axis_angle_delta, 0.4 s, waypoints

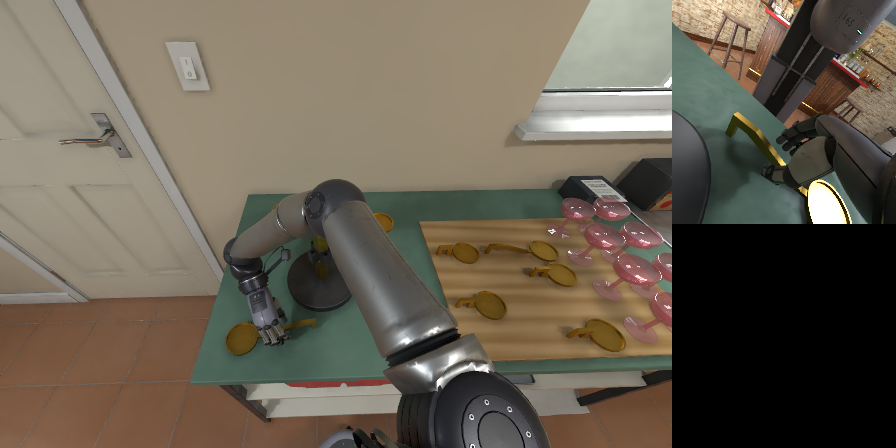R 390 -105 29, -26 -22 -94, -90 41 15, 32, tips 12 17 105, 17 61 105, 3 61 105, -11 61 102. Base. Head -37 46. Camera 116 -49 635, 56 -41 -72, -60 -80 0

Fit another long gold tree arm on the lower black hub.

position: 0.1 -0.4 -0.3; rotation: -0.74 -0.55 0.38 10.0; gripper: 2.2; thumb: 0.1 1.1 -0.2; index: 0.0 -0.6 -0.1; middle: 0.1 -0.2 0.0; ring: 0.0 -0.4 0.0
base: 0.0 0.0 0.0
